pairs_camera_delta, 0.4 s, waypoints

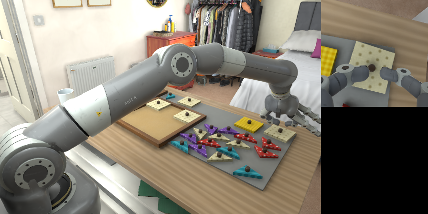R 500 71 922, 38 66 65, 80 11 -59, 16, tips 0 -21 158, 30 125 157, 0 19 161, -30 125 157. Base. Camera 533, -1 -90 -44

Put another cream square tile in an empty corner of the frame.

position x=+1 y=+13 z=+8 rotation rx=+0.0 ry=+0.1 rz=-0.1 grip=-1 thumb thumb_x=+0 thumb_y=+0 thumb_z=+0 index index_x=+0 index_y=+1 index_z=-1 middle middle_x=+0 middle_y=+0 middle_z=+0 ring ring_x=+0 ring_y=-1 ring_z=+1 | base forward=+0 left=+0 turn_left=+0.0
